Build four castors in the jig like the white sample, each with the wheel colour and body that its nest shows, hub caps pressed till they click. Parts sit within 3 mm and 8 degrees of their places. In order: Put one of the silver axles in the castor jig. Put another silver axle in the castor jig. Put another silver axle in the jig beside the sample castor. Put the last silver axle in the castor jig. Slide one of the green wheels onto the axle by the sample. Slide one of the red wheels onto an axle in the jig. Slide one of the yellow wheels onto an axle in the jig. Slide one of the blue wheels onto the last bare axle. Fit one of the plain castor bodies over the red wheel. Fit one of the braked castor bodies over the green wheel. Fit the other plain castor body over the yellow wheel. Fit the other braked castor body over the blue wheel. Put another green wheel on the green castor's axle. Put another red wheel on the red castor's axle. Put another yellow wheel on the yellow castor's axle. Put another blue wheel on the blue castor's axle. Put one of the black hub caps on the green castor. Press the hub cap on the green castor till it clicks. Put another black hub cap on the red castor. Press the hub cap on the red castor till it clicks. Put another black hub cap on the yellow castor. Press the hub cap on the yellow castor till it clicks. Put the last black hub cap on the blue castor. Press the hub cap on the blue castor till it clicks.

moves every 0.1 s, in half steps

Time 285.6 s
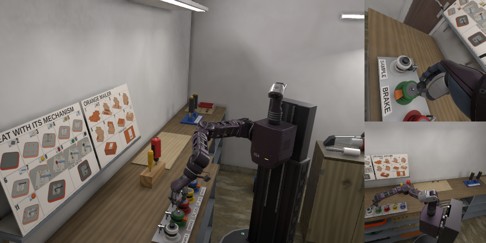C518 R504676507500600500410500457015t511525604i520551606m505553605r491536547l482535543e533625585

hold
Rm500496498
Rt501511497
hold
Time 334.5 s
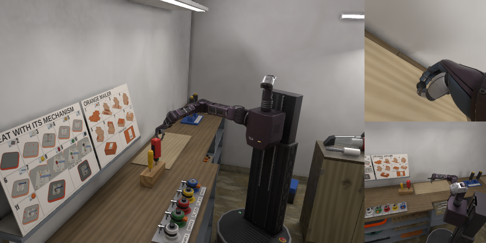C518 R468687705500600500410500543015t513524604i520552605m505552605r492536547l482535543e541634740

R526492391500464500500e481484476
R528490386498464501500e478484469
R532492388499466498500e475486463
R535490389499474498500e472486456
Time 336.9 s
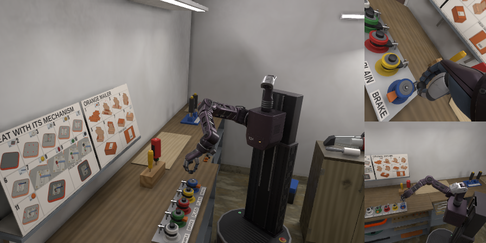C518 R519677577501600500402501481015t511524604i520551605m506552605r492536547l482535543e539611648

R522496463
R513498480
R506498495
hold
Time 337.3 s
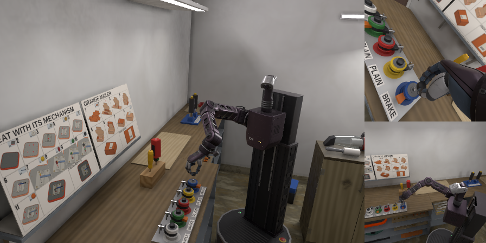C518 R521677574501600500402501481015t511524604i520551605m506552605r492536547l482535543e542613644

hold
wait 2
Rt502514496
hold
hold
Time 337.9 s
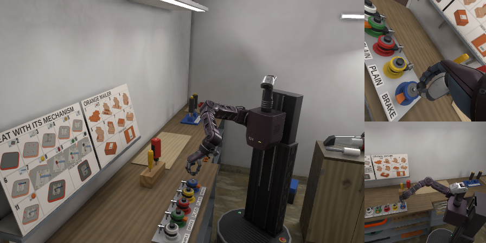C518 R521677574501600500402501481015t512524604i520551605m506552605r492536547l482535543e542613644

hold
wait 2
R501504502
R500512500
R500522500
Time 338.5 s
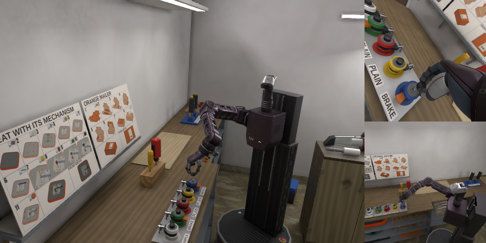C518 R521678574501600500402501481015t512524604i520551605m506552605r492536547l482535543e542613644

R502528499
R503528501
R503520501
R503514501
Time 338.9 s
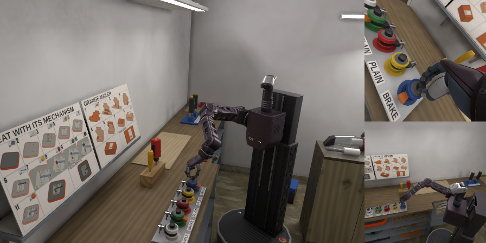C518 R521683574501600500402501481015t512524604i520551605m506552605r492536547l482535543e541616643

R503510501
R502508499
R502506499
Rt503515496m499492496
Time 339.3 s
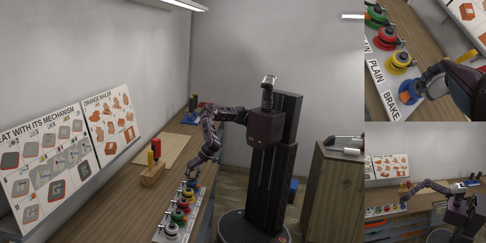C518 R521685574501600500402501481015t512524604i520551605m506552605r492536547l482535543e541618643

hold
hold
Rt500507498i499497499m500496499
Rt499500500i500499500m501500501
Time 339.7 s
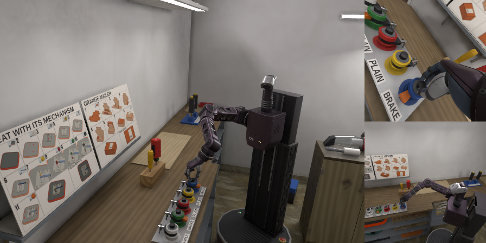C518 R521685574501600500402501481015t514524604i520552605m505552605r492536547l482535543e541618643

Rt499498500i500502500m501503501
Rt499496500i500504500m500505500
Ri500504500
Ri500503500
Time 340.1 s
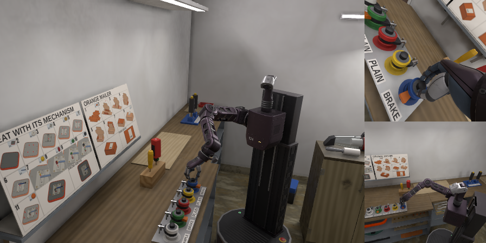C518 R521685574501600500402501481023t512520605i520555605m505556605r492536547l482535543e541618643

Ri500503500m500502500r500499502l500500501
Rt500501500m500502500r500498505l500500503
R503496501i500502500r500500504l500499503
R503488501r500499503l501498505
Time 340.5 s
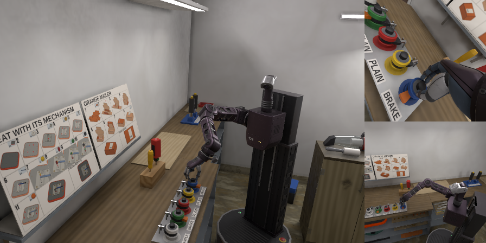C518 R521685574501600500402501481026t512520605i520558605m505558605r492534551l482535545e541618643

R503484501t500506500i500495500m500495500r500500505l501498505
R504482500i500495500
R504486500t500505500i500495500m500495500r500500503
R503490501t500505500i500495500m500495500
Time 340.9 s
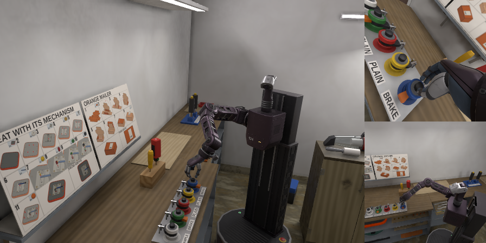C518 R521682574501600500402501481016t513525605i520554605m505554605r492534555l482533550e541616644

Rt500504500i500495500m500495500
Rt500504500i500495500m500495500
Rt500505500i500495500m500495500
R502500499t500505500i500495500m500495500
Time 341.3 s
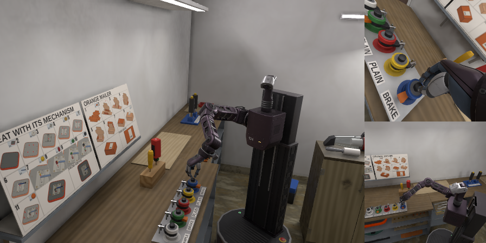C518 R521682574501600500402501481006t513530605i520548606m505548605r492534555l482533550e541616644

R502502499t500505500i500494500m500495500
Rt500505500m500495500
R503504501t500504499i499497499m500498499e503496496
R503508501t501509497i498495498m500495498r500500498l500500498
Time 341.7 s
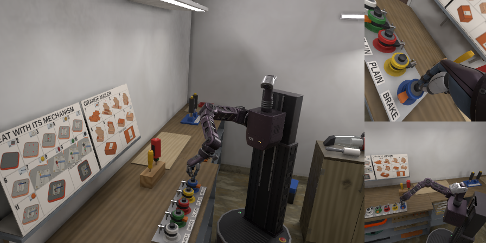C518 R521682574501600500402501481000t513535605i521543606m505543606r492534555l482533550e542616643

R504510500t501514494i498493497m500493496
R503514501t501506498i499496499m500496499r500500497l501500498
R503520501t501509497i499494498m499496498l501500498
R502528499t501514494i498492497m499494497r500500498
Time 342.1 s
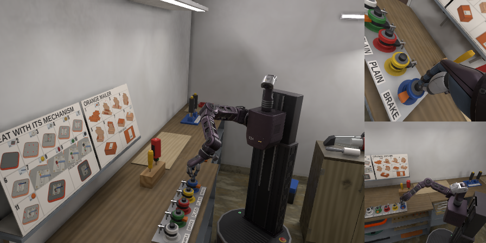C518 R521683574500600499402500481000t513536604i520542605m505541605r492534553l483533548e542616643

R502530499m499494497r500500498l500500498
R501528502502502499500i497493497r500500498l500500498
R498528501r500500498
Rr500500498l500500498
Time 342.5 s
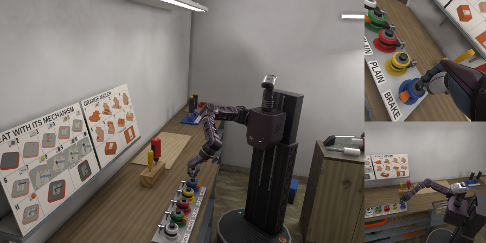C518 R522683574500600498402499482000t512538603i521541605m505541604r492534551l482533546e542617643

Rr500500498
R499524503
R499506503
R497480499t502512495r500501499l500501499
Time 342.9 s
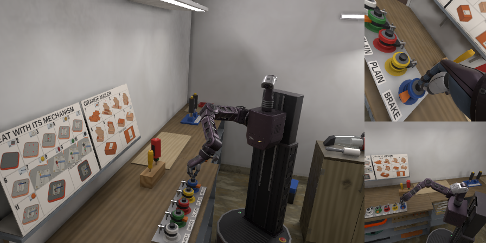C518 R522683574500600499402500482000t512538603i520541605m504541604r492534549l482533544e542617643

R491448491503500501500t501503499i500501500m500503500r500501501l500500501
R487420482t500484502i502516502m501517502r500500504l501499502
R480420474t500472501i502528501m501527501l500500504e522476485
R475436468t500471501i500524500m501522501l500500503
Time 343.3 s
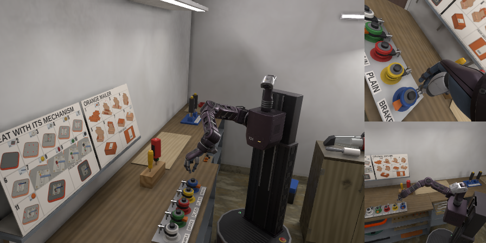C518 R518671571500600500402500482015t513527605i522554607m505555606r492534551l482533546e544612642

R477454471i499516498m500516499r500500502l500500502
R483470479
R492482488i499503499r500500502l500500501
Rl500500502
